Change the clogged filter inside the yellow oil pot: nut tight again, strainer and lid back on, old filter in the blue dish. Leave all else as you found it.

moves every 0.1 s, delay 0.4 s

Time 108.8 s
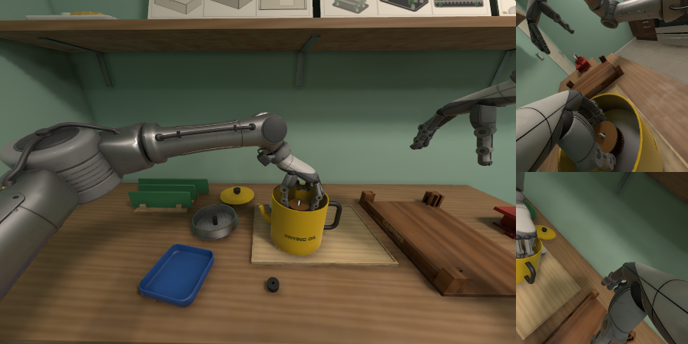C524 R611531350500600500475500597104t509490633i525612635m507613635r489613631e650545277 L531571355500600500400500501052t513486634i525418635m506418635r489457571e430525315 E486524

Lt501482498i499509499m500508498
L499496499t501483498r500500497
L499486498t501482497i499511498m500509498r500500497
L499475498t501482497r500500497e505488496
L499468498t501482497r500499497e507484495
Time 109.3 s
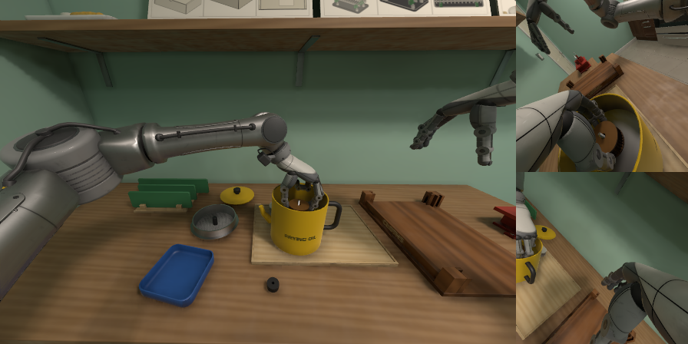C524 R611531350500600500475500597104t509490633i525612635m507613635r489613631e650545277 L531571355500600500400500501049t513484634i525419635m507420635r489457569e430525315 E486524

L498464498t501482497i499510498r500499497
L494461496t501482497r500499497
L484465493t501482497
L469477488t501481497r500499498e475489490
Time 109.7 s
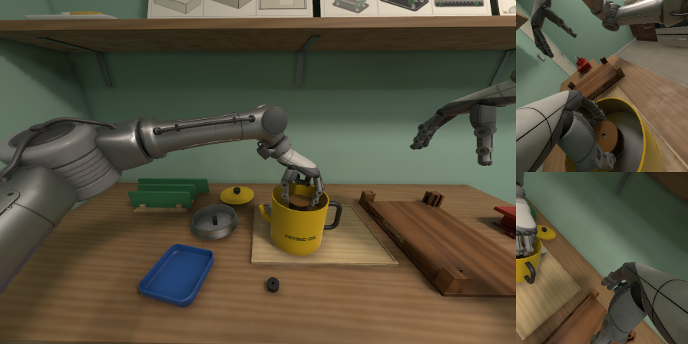C524 R611530350500600500475500597104t509490633i525612635m507613635r489613631e650545277 L531566355500600500400500501048t513484634i526420635m507420635r489457565e430522314 E486524

L456491482t501481497e460494488
L450502480t501481497r500498499e452502487
L449510480t501481497e451508486
L451515480t501481497e453511485
